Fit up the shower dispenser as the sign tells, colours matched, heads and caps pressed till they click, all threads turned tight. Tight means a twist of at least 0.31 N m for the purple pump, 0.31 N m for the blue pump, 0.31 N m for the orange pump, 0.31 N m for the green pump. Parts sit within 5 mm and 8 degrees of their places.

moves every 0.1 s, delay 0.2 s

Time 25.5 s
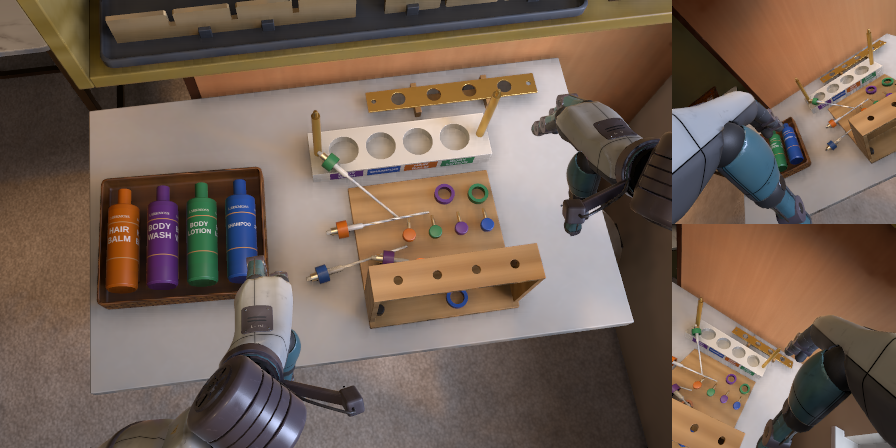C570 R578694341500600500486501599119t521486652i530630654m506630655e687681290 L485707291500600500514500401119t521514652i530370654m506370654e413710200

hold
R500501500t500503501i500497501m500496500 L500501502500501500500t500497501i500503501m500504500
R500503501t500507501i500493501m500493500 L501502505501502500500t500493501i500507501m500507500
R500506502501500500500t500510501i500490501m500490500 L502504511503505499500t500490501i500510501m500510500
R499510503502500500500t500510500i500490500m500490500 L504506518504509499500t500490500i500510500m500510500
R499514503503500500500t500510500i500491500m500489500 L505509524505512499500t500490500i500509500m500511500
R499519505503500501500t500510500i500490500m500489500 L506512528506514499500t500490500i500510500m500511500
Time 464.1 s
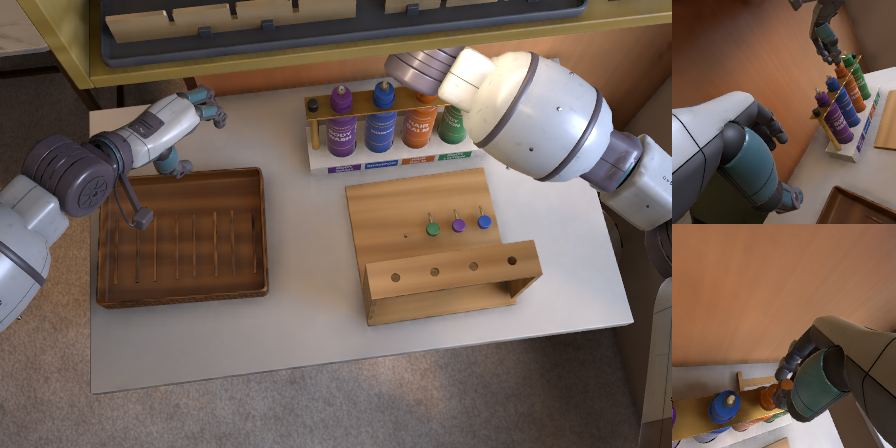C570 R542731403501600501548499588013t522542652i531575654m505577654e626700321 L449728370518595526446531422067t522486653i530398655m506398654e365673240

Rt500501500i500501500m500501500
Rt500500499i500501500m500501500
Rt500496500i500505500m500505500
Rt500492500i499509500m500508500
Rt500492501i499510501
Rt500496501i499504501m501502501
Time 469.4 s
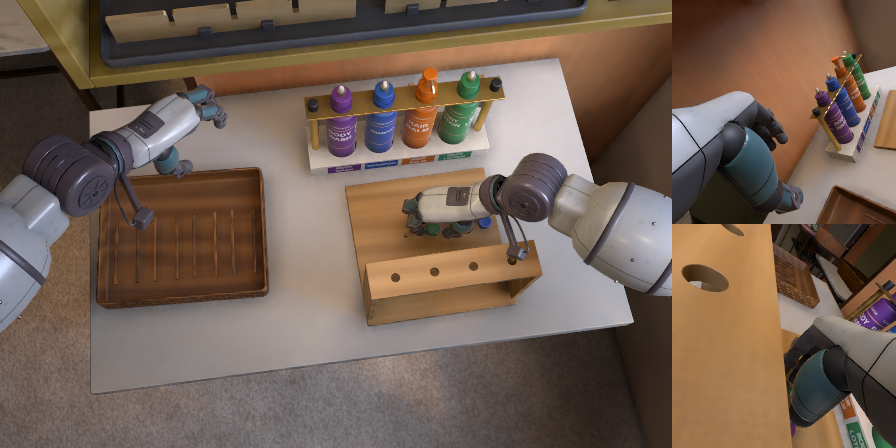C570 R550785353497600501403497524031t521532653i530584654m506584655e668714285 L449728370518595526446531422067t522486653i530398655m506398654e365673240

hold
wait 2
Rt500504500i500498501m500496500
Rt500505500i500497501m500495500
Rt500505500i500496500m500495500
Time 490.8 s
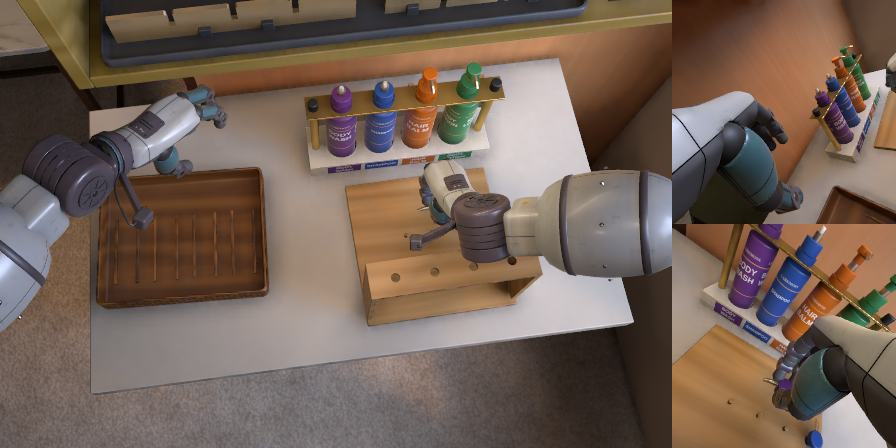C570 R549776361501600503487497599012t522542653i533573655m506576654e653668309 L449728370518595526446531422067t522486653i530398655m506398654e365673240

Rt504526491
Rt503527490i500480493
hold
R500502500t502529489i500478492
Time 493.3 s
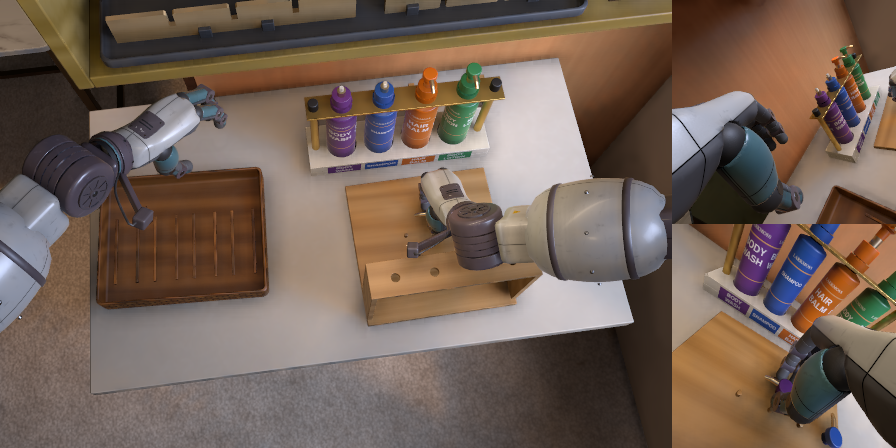C570 R549786361500600503487497599025t522536653i529581655m505581654e651674310 L449728370518595526446531422067t522486653i530398655m506398654e365673240

Rt499493500i501507499m501510500
Rt499494501i501502500
Ri500497501m500496501
Rt499495501i500495501m500492501
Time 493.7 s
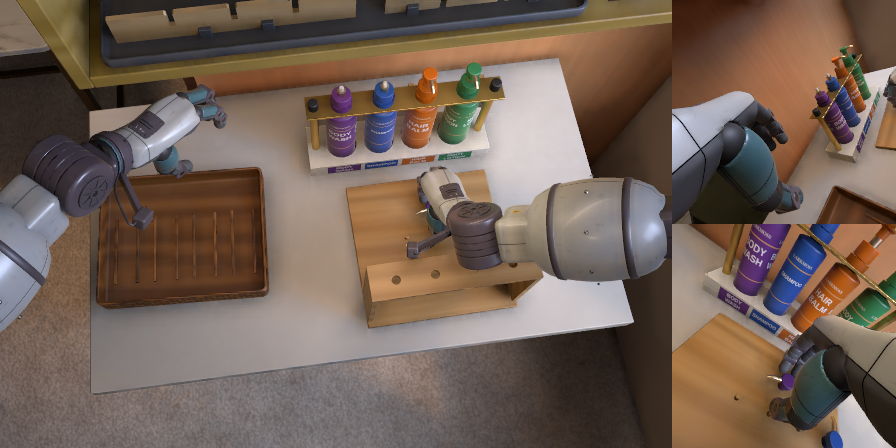C570 R549786361500600503487497599043t522530652i530592654m506595654e651674310 L449728370518595526446531422067t522486653i530398655m506398654e365673240

hold
Rm500496500
R500497500t500498501
R500490500
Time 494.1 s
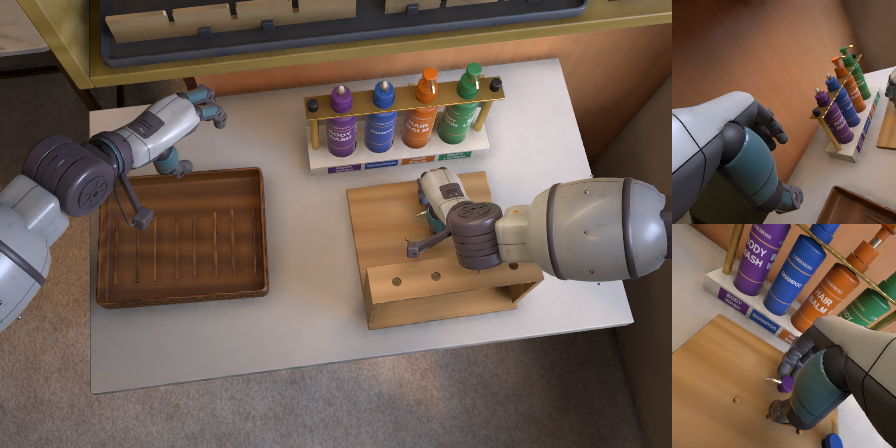C570 R549786361500600503487497599040t521528653i530588655m506588655e651674310 L449728370518595526446531422067t522486653i530398655m506398654e365673240

R500480500t500500501
R501471500t500502500e506483495
R501469499500503500500t500503499e504482496
R500473499500510500500e497487501
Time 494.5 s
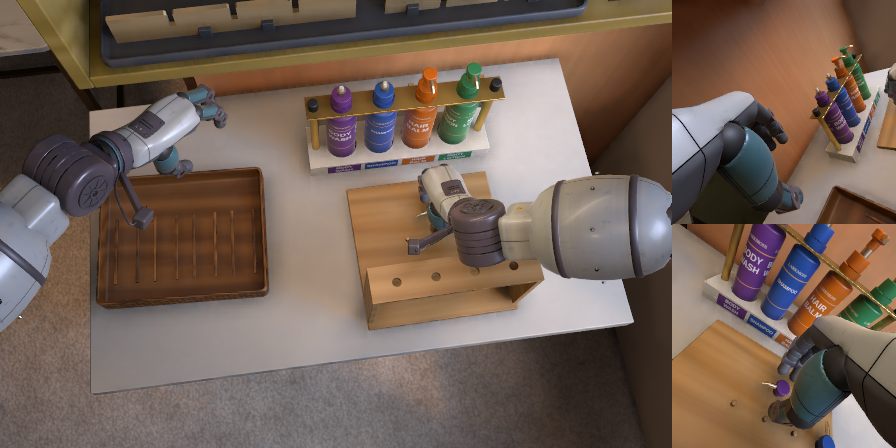C570 R549780361500600503487497599041t521526654i530587655m506588655e652672310 L449728370518595526446531422067t522486653i530398655m506398654e365673240

R499484500500516500500e489495507
R498494501500519500500e484501511
R498501501500521500500e482505513
R499503501500521500500
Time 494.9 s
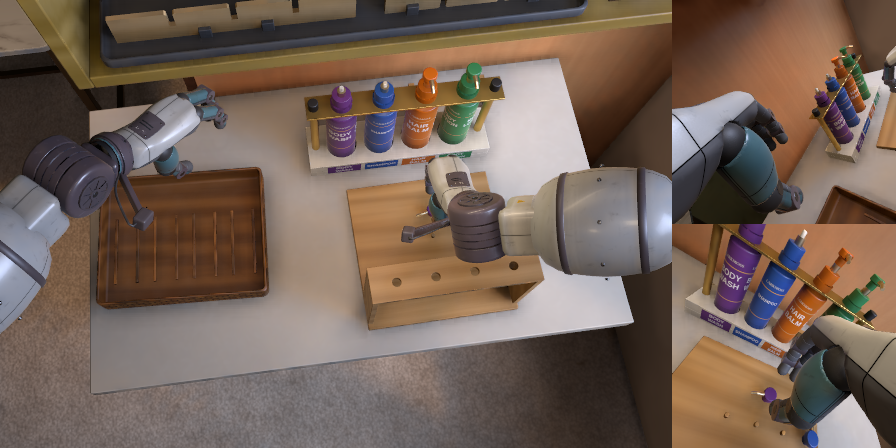C570 R549771361500600503505497600038t521529653i530587655m506587655e650667311 L449728370518595526446531422067t522486653i530398655m506398654e365673240

R499504501500521500500
R500505501500521500500e480508512
R499507501500521499500e478509513
R499507501500521499500e476508513
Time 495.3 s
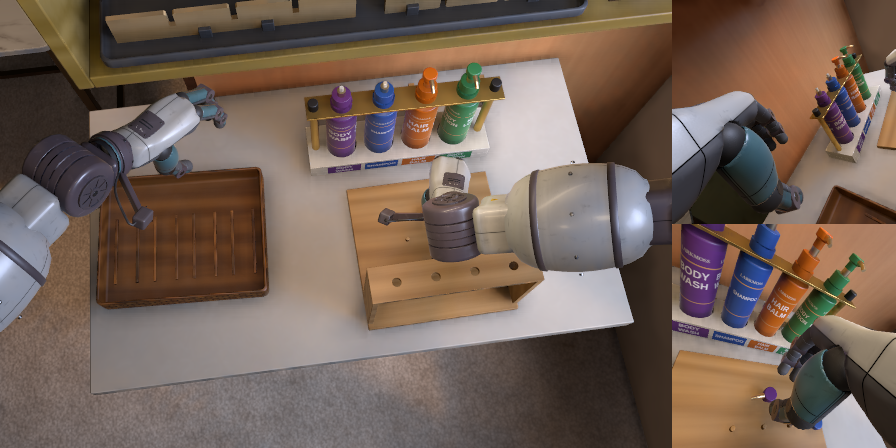C570 R549772361500600503534497594038t521529653i530587655m506587655e643671315 L449728370518595526446531422067t522486653i530398655m506398654e365673240

R499508500499520499500
R498506501500520500500
R499505501500517500500
R500504500500512500500
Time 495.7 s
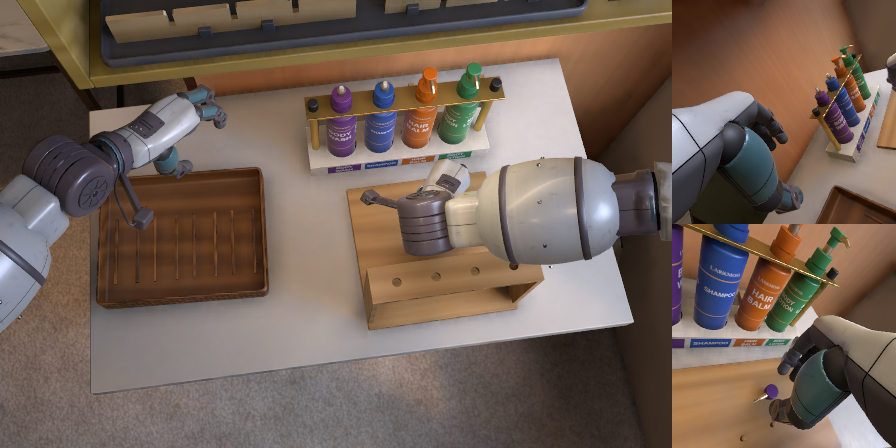C570 R549775361501600502557498582038t521529653i530587655m506587655e637673319 L449728370518595526446531422067t522486653i530398655m506398654e365673240

R501502501500507499500
hold
R499500500500501500500
hold
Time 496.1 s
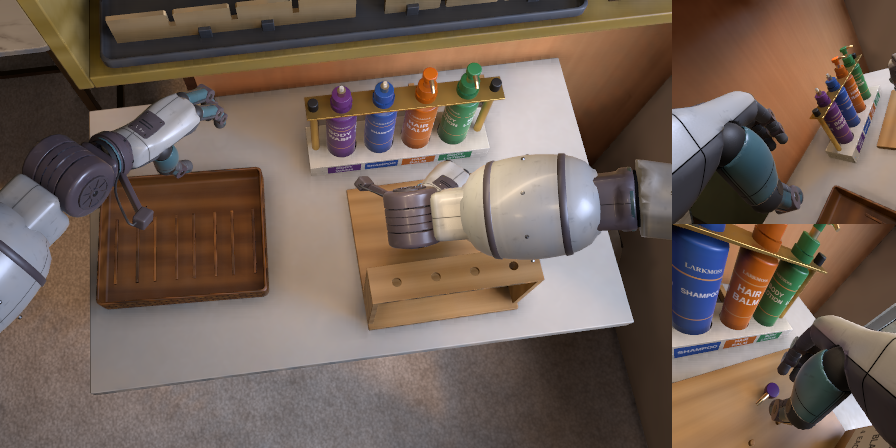C570 R549776361502600502569497572038t521529653i530587655m506587655e632677321 L449728370518595526446531422067t522486653i530398655m506398654e365673240

hold
hold
R501506503t500503500i500496500m500496500e497500501
R502513505t501508499i500494499m500497499e497504501
R502519506t500501500i500499500m500499500e497509501
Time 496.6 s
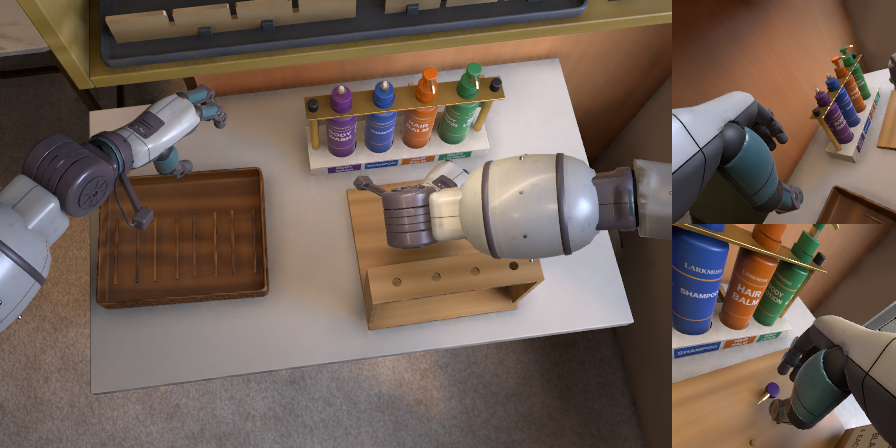C570 R549776361502600502569498572038t521529653i530587655m506587655e632677321 L449728370518595526446531422067t522486653i530398655m506398654e365673240

R503522505t500502500i500498500m500498500e496511501
R502519503t500499500i500501500m500499500
R501514501
R500507500t500499500
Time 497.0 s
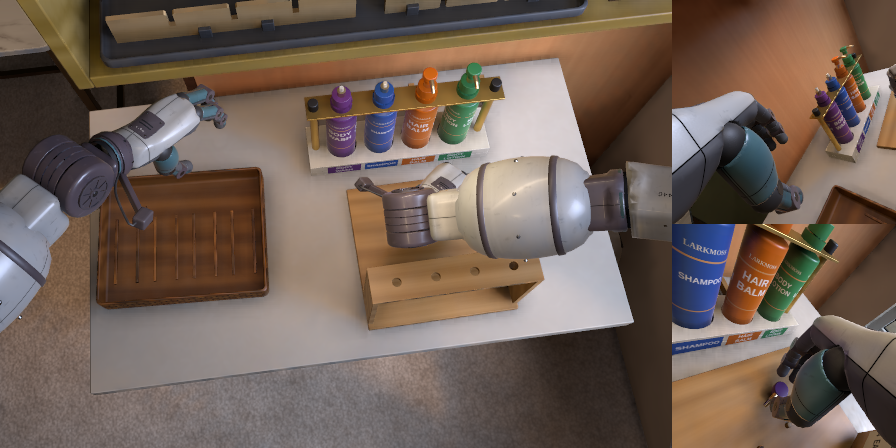C570 R550785364502600502569498572030t522533653i530583654m506584654e630681321 L449728370518595526446531422067t522486653i530398655m506398654e365673240

hold
hold
hold
Rt500499500i500498500m500497500
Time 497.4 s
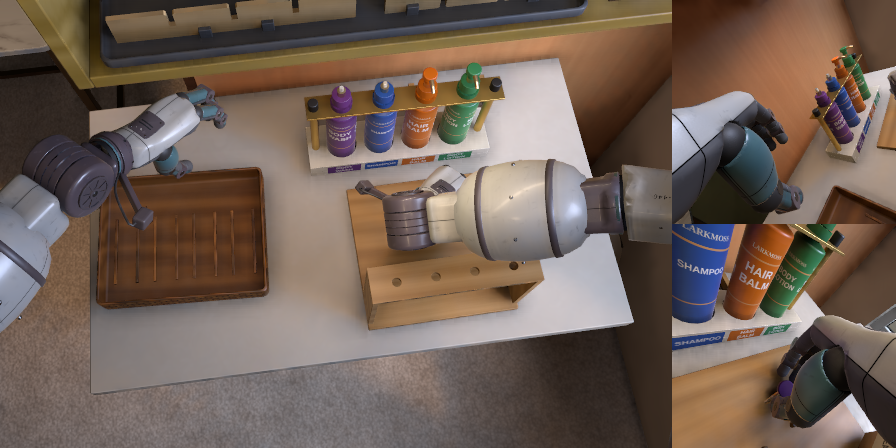C570 R550786364502600502569498572031t521533653i530584654m506584654e630682321 L449728370518595526446531422067t522486653i530398655m506398654e365673240

Ri500496500m500496500
Rm500496500
Ri500496500m500496500
Ri500496500m500496500
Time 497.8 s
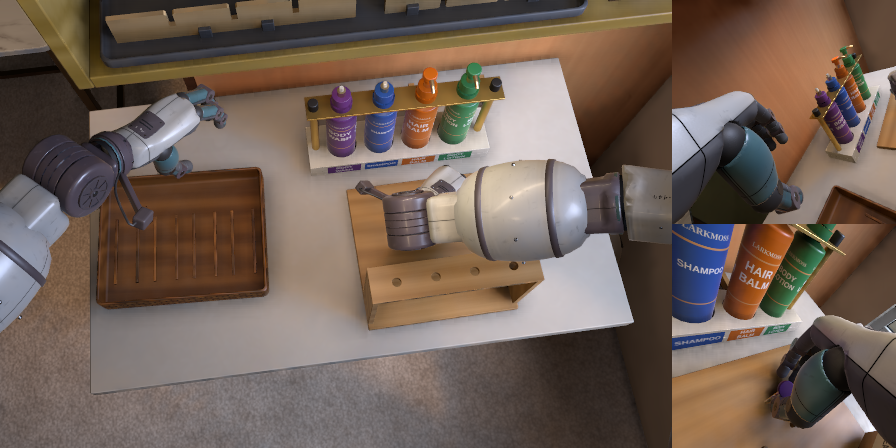C570 R550786364501600502569498572028t521532653i530581654m506580654e630682321 L449728370518595526446531422067t522486653i530398655m506398654e365673240

Ri500496500m500496500
Ri500496500m500495500
Ri500496500m500495500
Ri500496500m500499500
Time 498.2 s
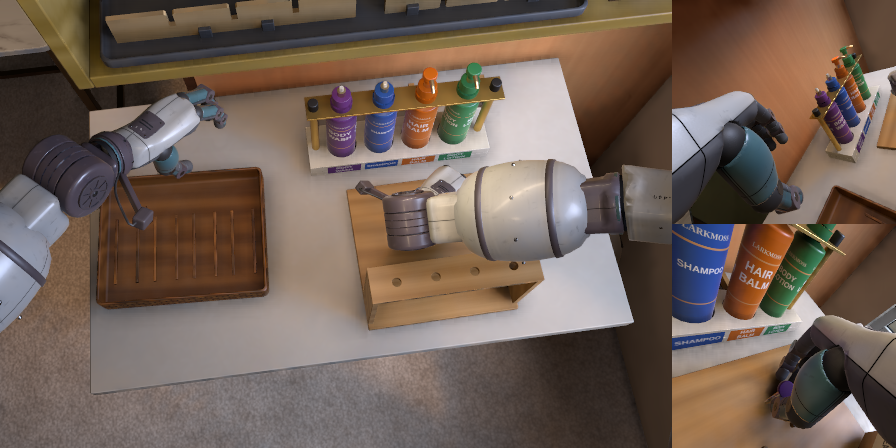C570 R550786364501600502569498572023t521532653i530576654m506576654e630682321 L449728370518595526446531422067t522486653i530398655m506398654e365673240

Ri500496500m500501500
Ri500496500
Ri500495500
Rt500507499i500497499m500498499
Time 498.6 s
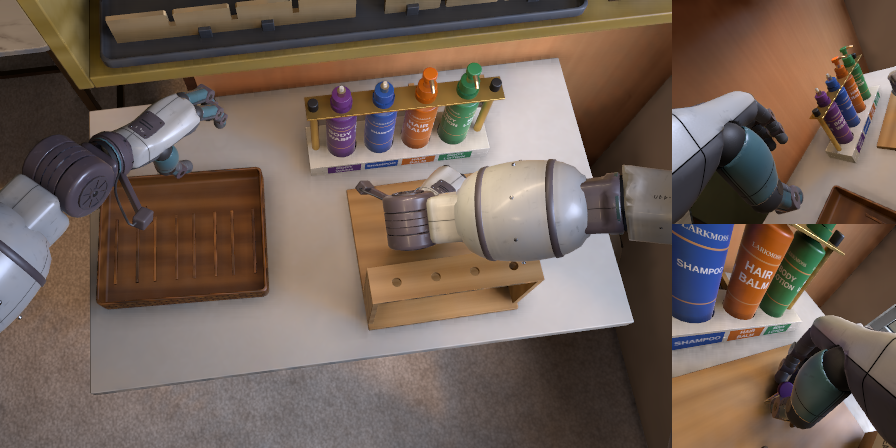C570 R550786364501600502569498572021t521531653i530571655m506574655e630682321 L449728370518595526446531422067t522486653i530398655m506398654e365673240

Rt502518496i499491496m500494498
Rt503527492i499486493m500491496
Rt503526492i499485493
Rt502526492i500485494m501491497
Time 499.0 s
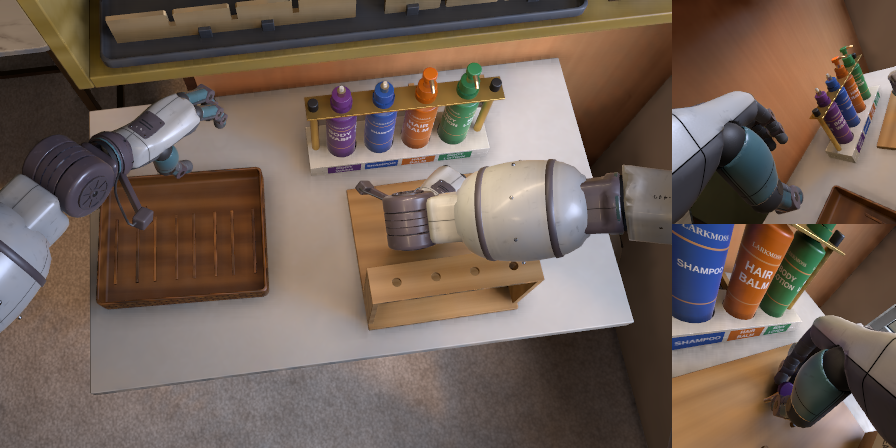C570 R550786364501600502569498572015t522535652i530568654m506573654e630682321 L449728370518595526446531422067t522486653i530398655m506398654e365673240

Rt502524493i500486495m501492497
hold
hold
hold
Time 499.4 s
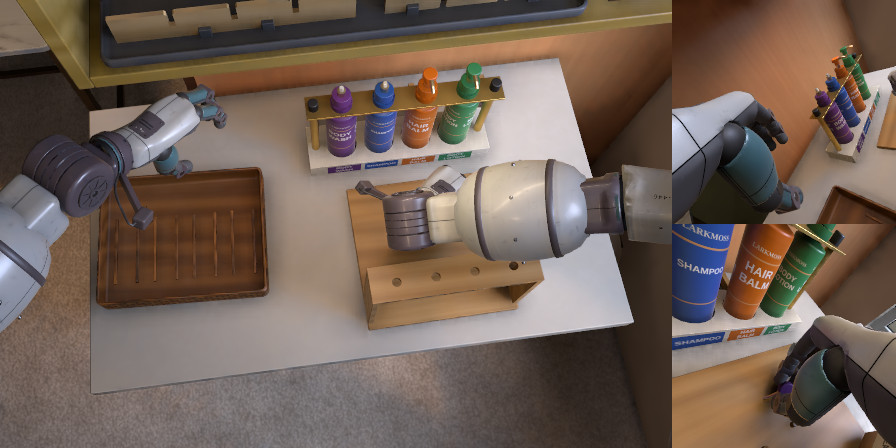C570 R550786364501600502569498572013t522536653i530567654m506572654e630682321 L449728370518595526446531422067t522486653i530398655m506398654e365673240

R500493500
R499485501500498499500
R495475504500492499500e505483499
R492470506500486500500e507477498
R489469508500483500500e508476497
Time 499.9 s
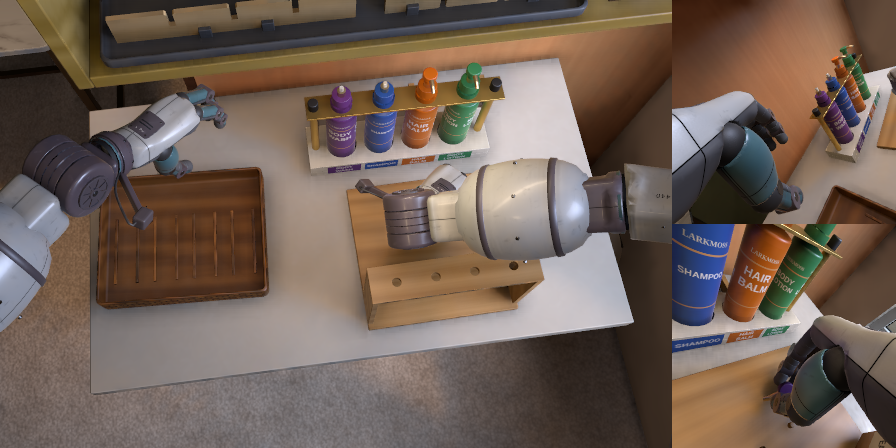C570 R550784364502600502569497573013t522536653i530567654m506572654e631681321 L449728370518595526446531422067t522486653i530398655m506398654e365673240

R489472508500481500500e508478496
R488473509500480500500
R489474509500480500500t501526492m500491496
R489474509501481500500t501525492
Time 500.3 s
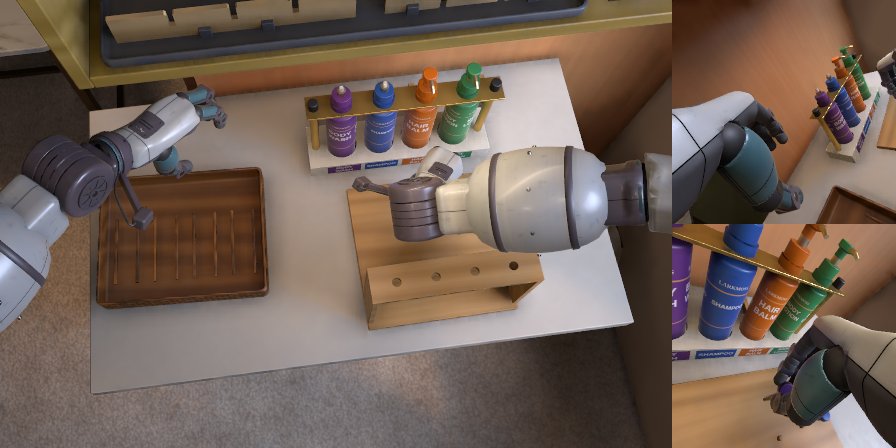C570 R545771367502600502548497588013t522536653i530567654m506572654e635670320 L449728370518595526446531422067t522486653i530398655m506398654e365673240

R488474509501481500500t501524493i499487495e509482494
R488474509500481500500t501523492e510481493
R487473510500481500500t501527490i499485493m501490495e510482493
R487473510500481500500t502530489i499482492m501489495e507484494
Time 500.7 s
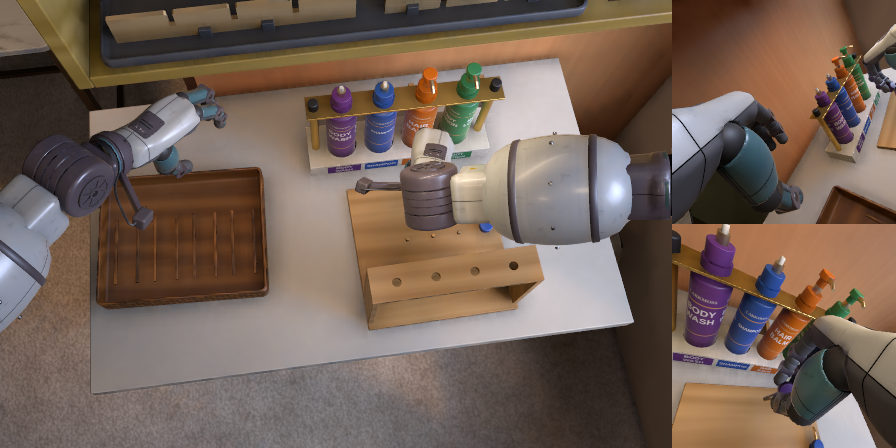C570 R540760371502600504522496597013t522537653i530568654m506572654e638663317 L449728370518595526446531422067t522486653i530398655m506398654e365673240

R486474510500480500500i499483492e507485494
R484472512500480500500e504483495
R482472512500481501500t502534487i498481491m501488494
R480473512500481500500i498482492
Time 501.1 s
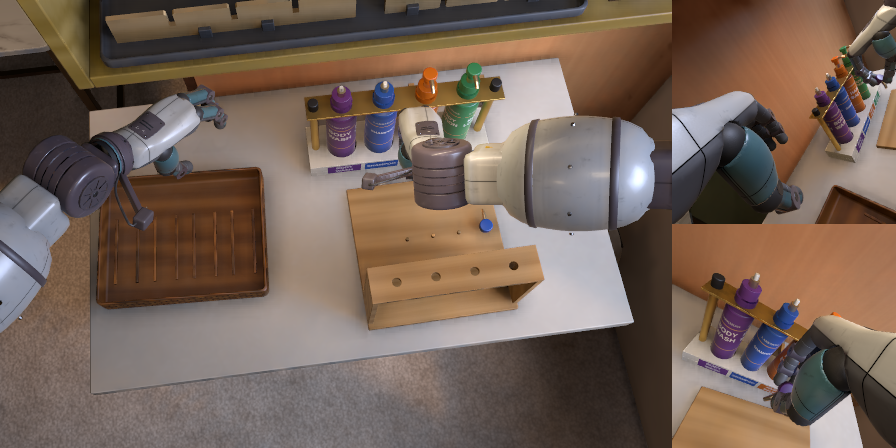C570 R535749375502600504495496600012t522537653i531567653m506572654e640656315 L449728370518595526446531422067t522486653i530398655m506398654e365673240

R479472513500481500500
R477471514499480500500e494484500
R477471514499480501500t503530489i501483493e491484501
R477472515500481501500t503534487i501481492m501487494
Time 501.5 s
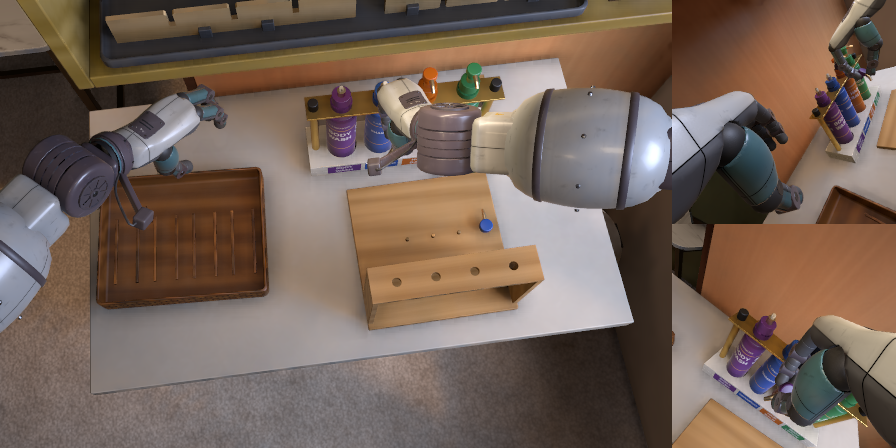C570 R526738380501600504468497595012t521537653i528567653m506572654e639650315 L449728370518595526446531422067t522486653i530398655m506398654e365673240

R477476515500481501500
R479482515499481500500i499482492
R481486516499480500500
R483492517499480500500
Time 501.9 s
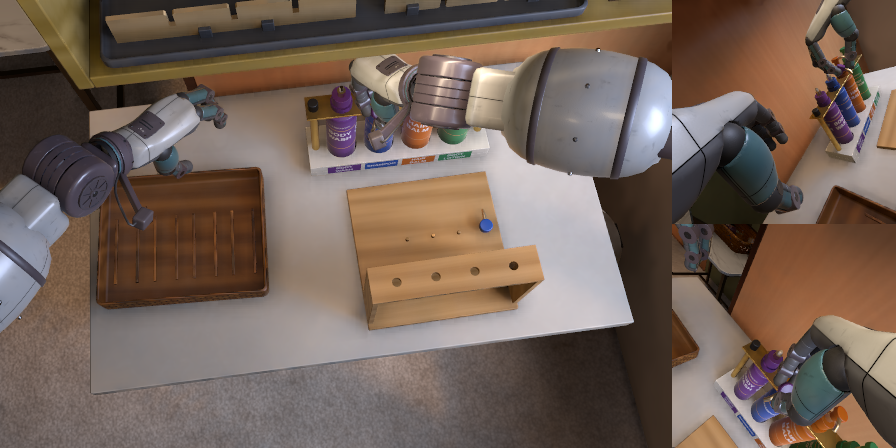C570 R518729385500600503446497584012t521537653i531566653m506572654e635646316 L449728370518595526446531422067t522486653i530398655m506398654e365673240

R485496517499481501500e488511508
R487499517500482501500e486516510
R488500516500482501500e488519509
R491502512500486501500
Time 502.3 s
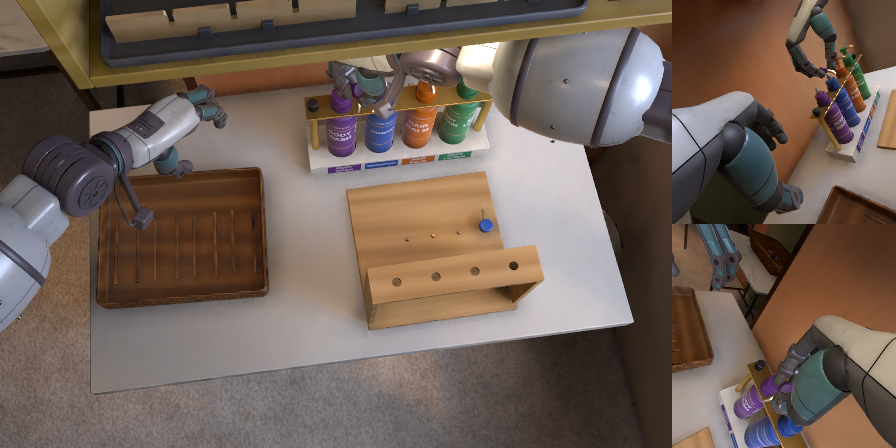C570 R511725392499600502426498567012t521537653i531566653m506572654e629648319 L449728370518595526446531422067t522486653i530398655m506398654e365673240

R494501509500491501500
R497500504500496500500
R499500501500498500500t503528490i498487494m500489494
Rt502524492i498490496m500490495
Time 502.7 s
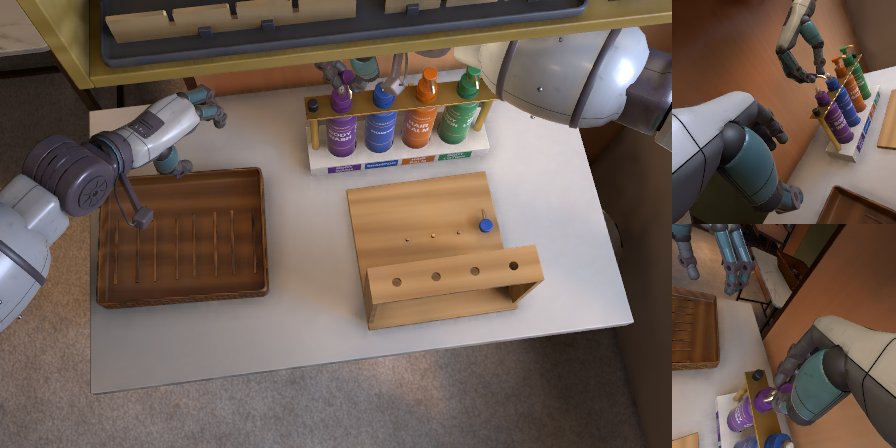C570 R506725397498600501413497550012t521537653i531566653m506572654e624656323 L449728370518595526446531422067t522486653i530398655m506398654e365673240

hold
hold
R497503500500500498500
R494507499500500496500
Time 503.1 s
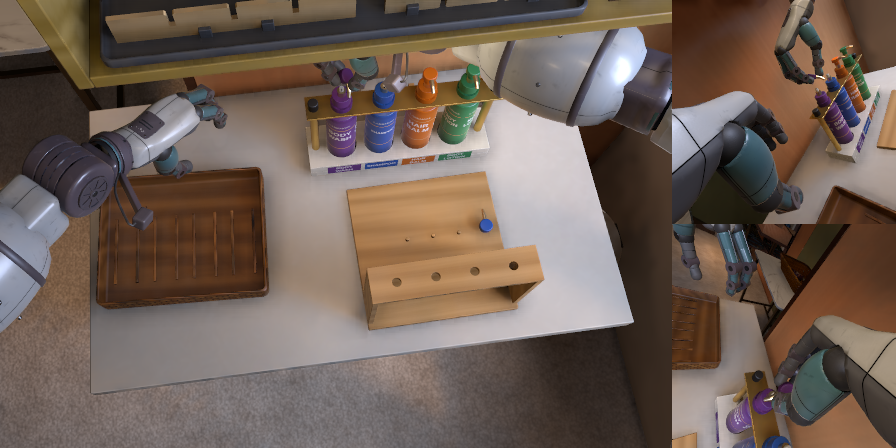C570 R506725397498600501413497549012t521537653i529567654m506572654e625656323 L449728370518595526446531422067t522486653i530398655m506398654e365673240

R494509499500500496500
R496509499500500497500
R498508500
R500507500
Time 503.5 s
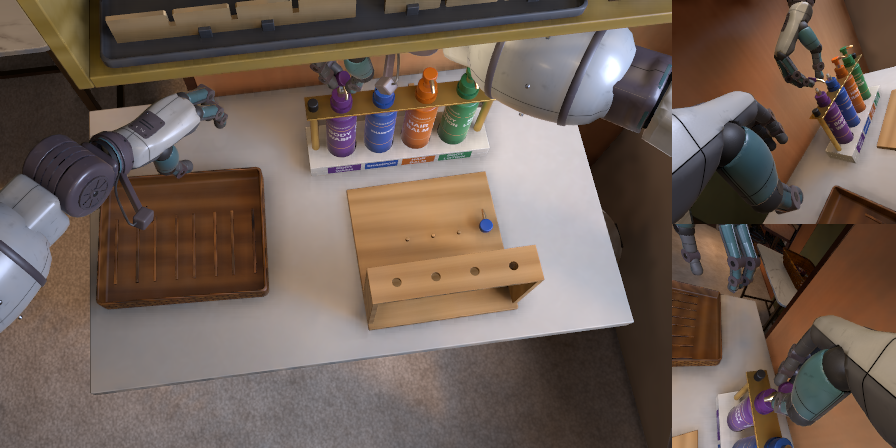C570 R505727397502600501413501549012t521537653i529567654m506572654e621656324 L449728370518595526446531422067t522486653i530398655m506398654e365673240

R501505500
hold
hold
hold
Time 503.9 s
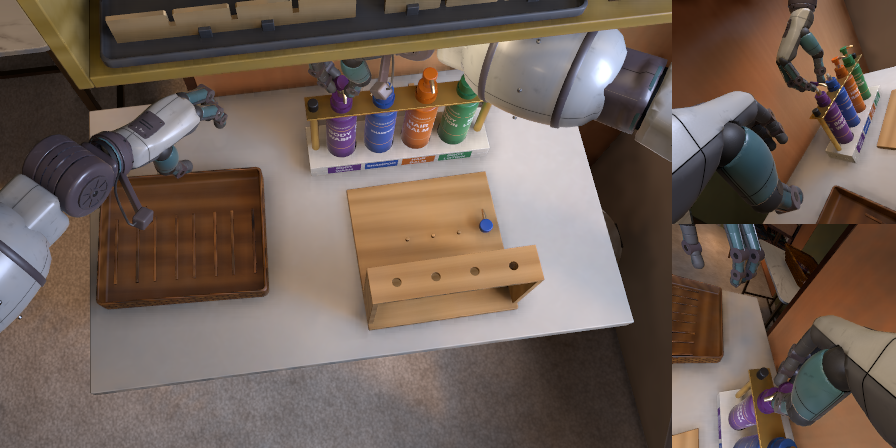C570 R505730397503600501413502549012t521537653i529567654m506572654e621656324 L449728370518595526446531422067t522486653i530398655m506398654e365673240

hold
L503500500500498500500
L507499500499494501500
L515497499499489501500
L521495498499484500500e503506508
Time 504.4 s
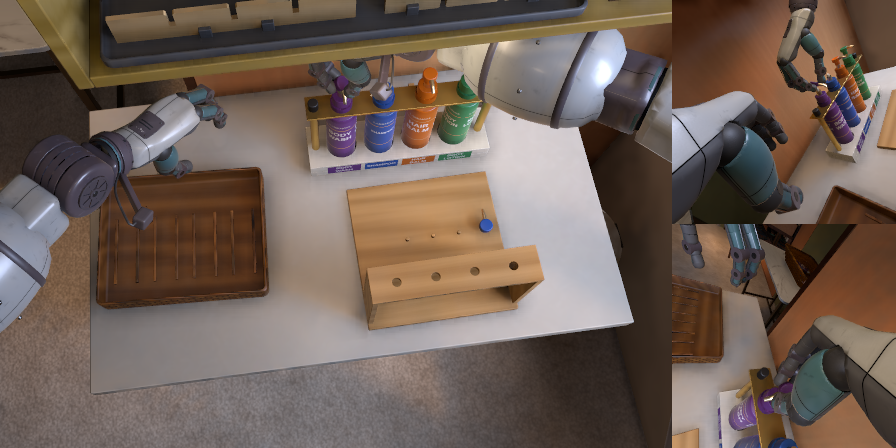C570 R505730397503600501413502549012t521537653i529567654m506572654e621657324 L449728370518595526447531421067t522486653i530398655m506398654e365673240

L525496497500481500500e505512512
L527496498500480500500
L531497498500480501500
L534499496500480501500
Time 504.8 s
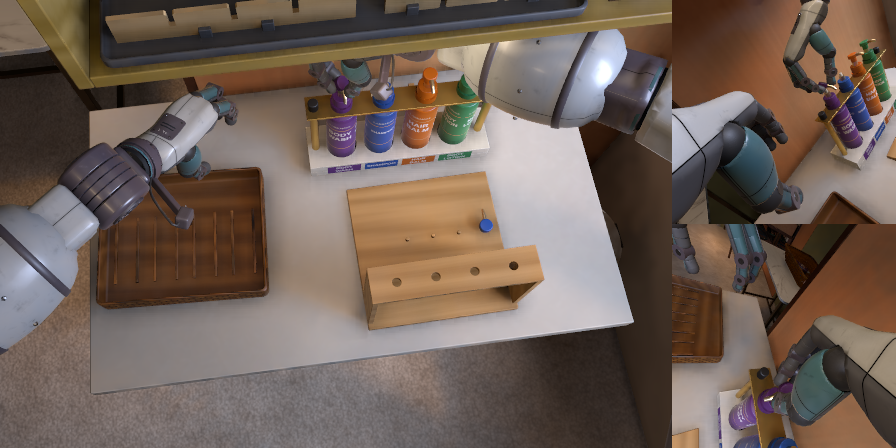C570 R505730397503600501413502549012t521537653i529567654m506572654e621656324 L458726370511595528467530410067t522486653i530398655m506398654e368676246

L537500495501480501500
L539500495501480501500e524505543
L539500494500480500500e530503547
L537500495500481501500e533503548
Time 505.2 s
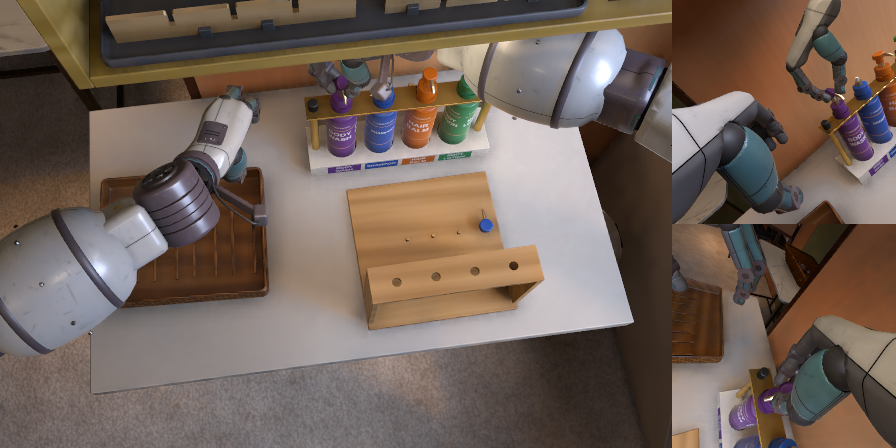C570 R505730397503600501413502549012t521537653i529567654m506572654e621656324 L469726369504595530490530405067t522486653i530398655m506398654e372679255

L529501495500486501500e529504538
L520503496500491501500e520503526
L509501498
L503501499499498501500
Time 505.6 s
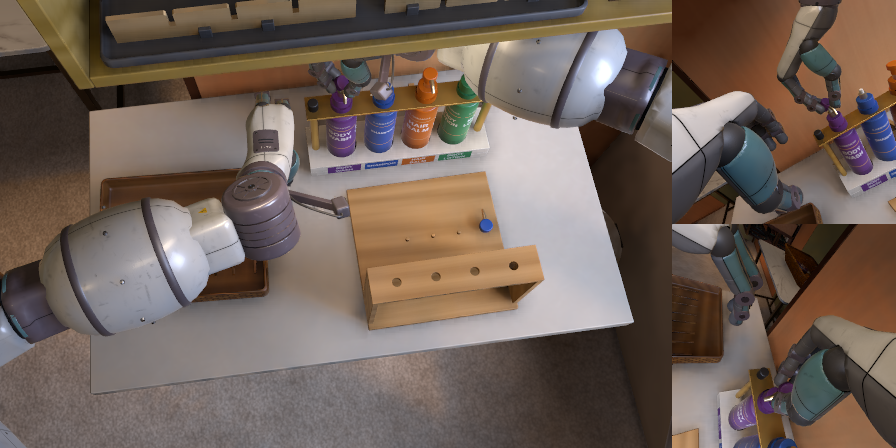C570 R505730397503600501413502549012t521537653i529567654m506572654e621656324 L483726367496595531515531406067t522486653i530398655m506398654e385680275

hold
hold
L500501500
hold
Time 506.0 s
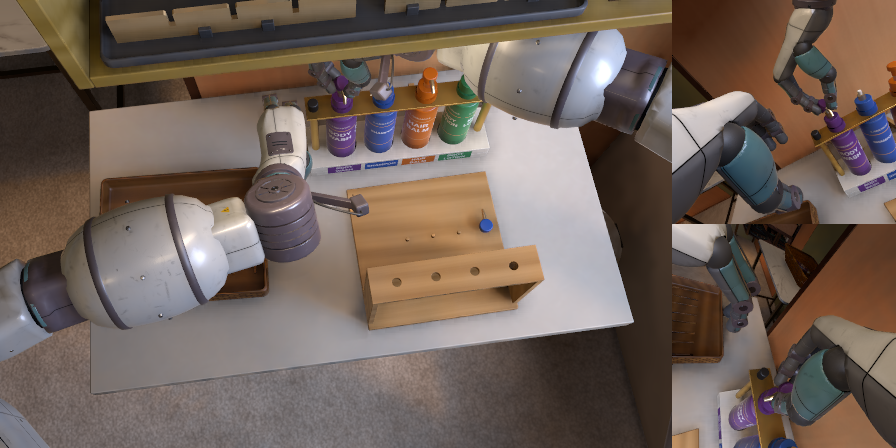C570 R505730397503600501413502549012t521537653i529567654m506572654e621656324 L485725366494595531517531407067t522486653i530398655m506398654e387680276

hold
hold
R499500503498500498500
R497500505496500497500e484497505
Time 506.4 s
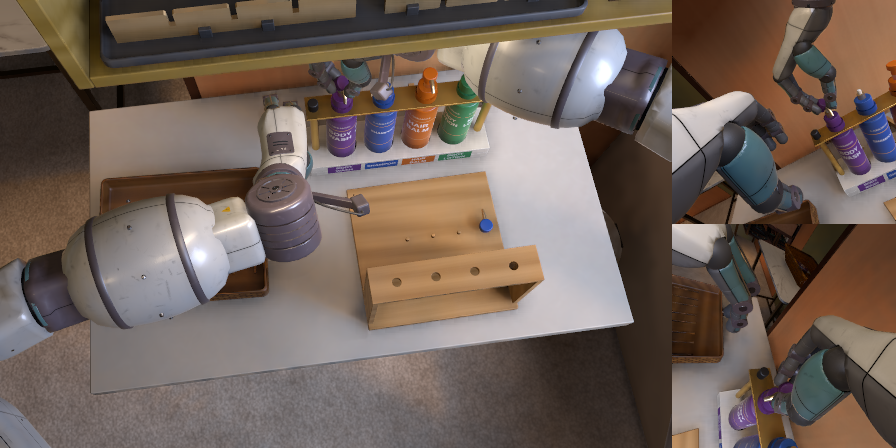C570 R505730397503600501413502549012t521537653i529567654m506572654e621657324 L485726366494595530517531406067t522486653i530398655m506398654e387680276

R496502505495500497500
R497504503496500497500
R499507502
R500506501
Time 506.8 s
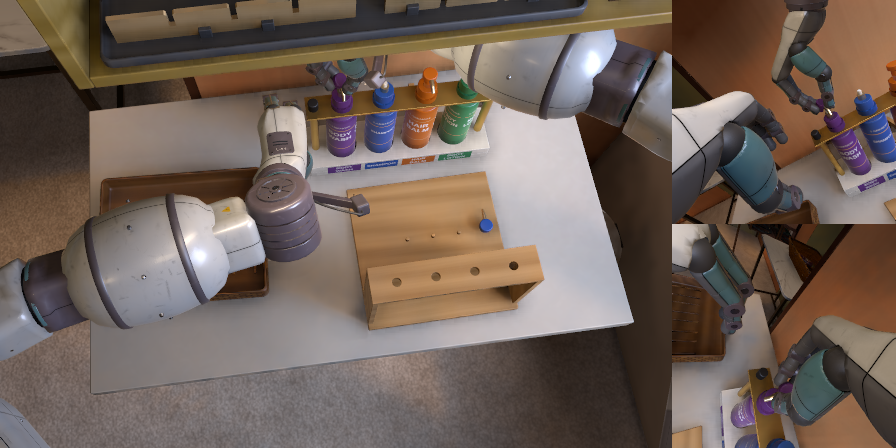C570 R504731398507600495413508549012t521537653i529567654m506572654e616656326 L485726366494595530517531406067t522486653i530398655m506398654e387680276

Rt502526491m501489495
Rt503529489i500487494m501488494
R500505501t503532488i500484493m501487494
Rt504534486i499483492m501486493
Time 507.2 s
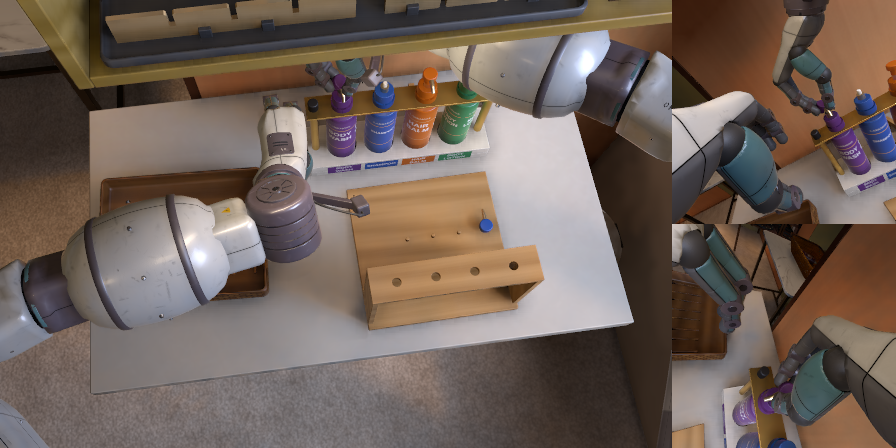C570 R504731398507600495413509549012t521537652i530567654m506572654e615657326 L485726366494595530517531407067t522486653i530398655m506398654e387680276

Rt503534487
hold
hold
R500508500
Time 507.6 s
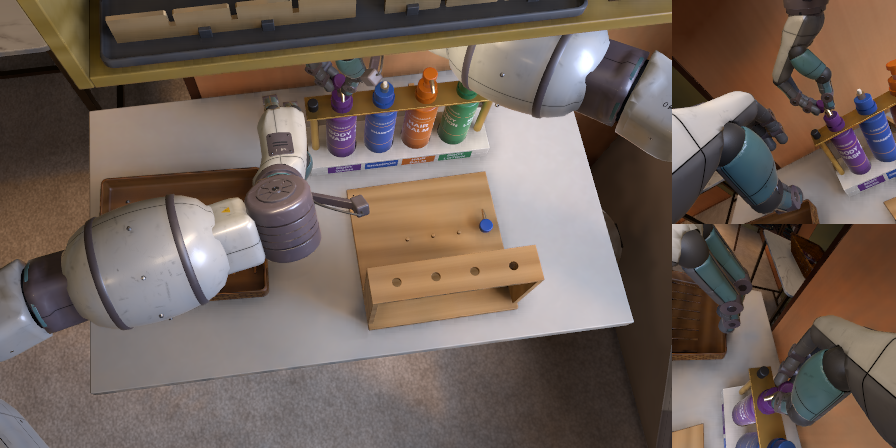C570 R504731399508600495413509549012t521537652i529567653m506572654e615657326 L485726366494595530517531406067t522486653i530398655m506398654e387680276

R500511500
R500515500
R500518500
R501521500t505533487i500480491m501489495
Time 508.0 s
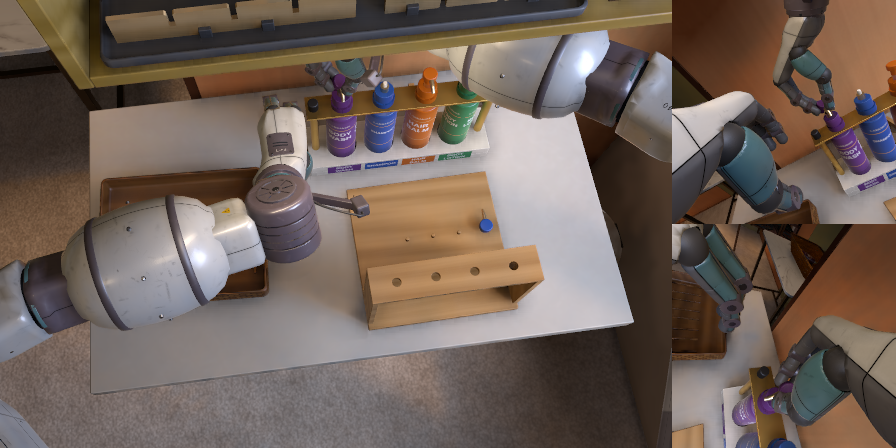C570 R504731399507600495413509549012t521537652i529567653m505572654e615657326 L485725366494595530517531407067t522486653i530398655m506398654e387680276

R501524501
hold
hold
hold
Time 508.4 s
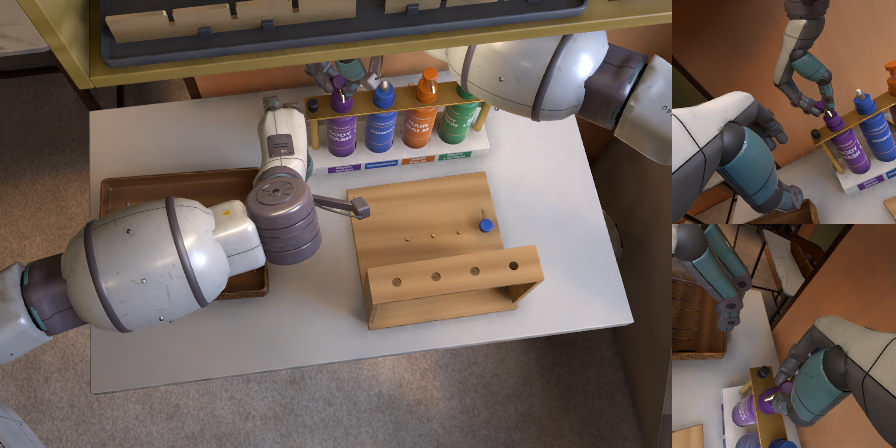C570 R504732398507600496413508549011t521537652i529567653m505571653e614658326 L485725365494595531517531407067t522486653i530398655m506398654e387680276

hold
hold
R501512501
R501503501e503499499
R501502501499502501500e504496498
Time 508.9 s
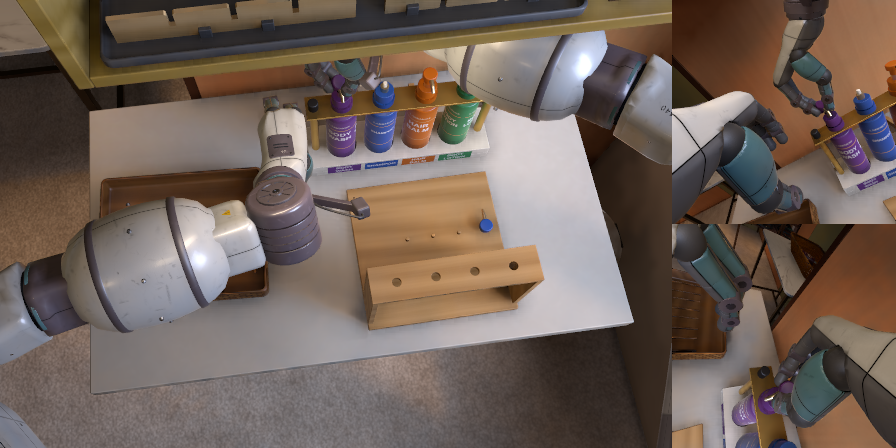C570 R504732398508600496413509549011t521537652i529567653m505571653e614658326 L485726365494595531517531407067t522486653i530398655m506398654e387680276

R501503501500503501500
R501503500500503501500
hold
hold
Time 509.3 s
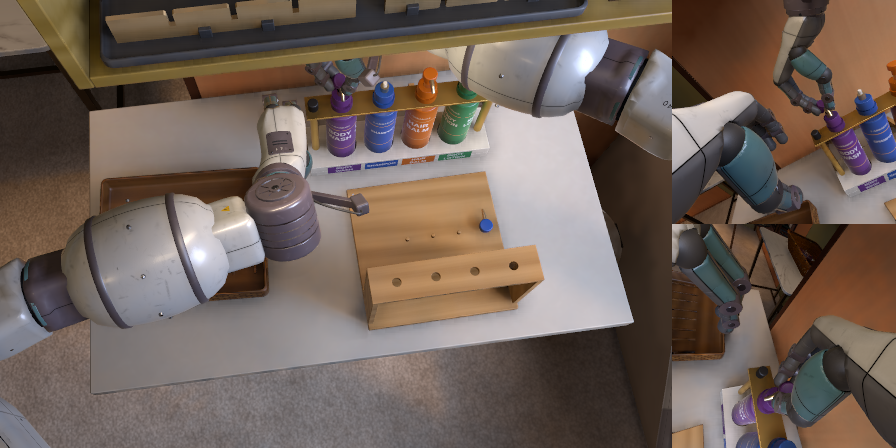C570 R504731399508600495415509551011t521537652i529567653m505572654e615656326 L485726366494595530517531406067t522486653i530398655m506398654e387680276

hold
R500504500500501500500 L495501502499503499500
R500502499 L488500503498506499500
R500496499500500500500 L478498505497511499500
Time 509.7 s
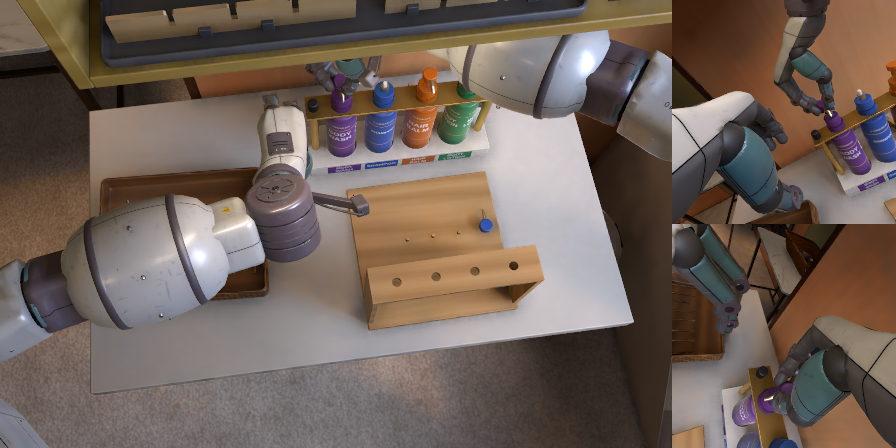C570 R504731399507600495415509553011t521537652i529567653m505572654e615656326 L485726366495595530516531406067t522486653i530398655m506398654e386680276

R499489500 L471498506496516499500
R497481499t504530489i500482492 L466497507496519498500
R494482494501499500500t503524492i500487494m501491496 L464498506496520498500
R489504484502498500500t503523493i499488495m501492496e499494499 L463499506498521498500e477491462
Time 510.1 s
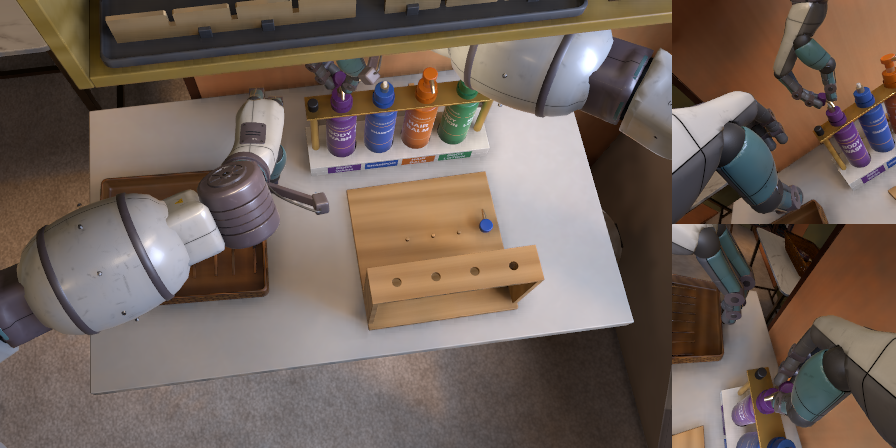C570 R504727399507600495415509553011t521537652i530566653m505572654e615654325 L475725368501597525497525403067t522486653i530398655m506398654e377678263

R486529474501498497500e495499501 L463502505499521497500
R489535462497498491500t503525492i498487494m501491496e488494502 L464504504501520497500
R494522455493499486500t503523493i498488495e482486502 L466505503503520498500
R499513451490500483500t503527491i499486494m501490496e480482501 L469506501505520499500
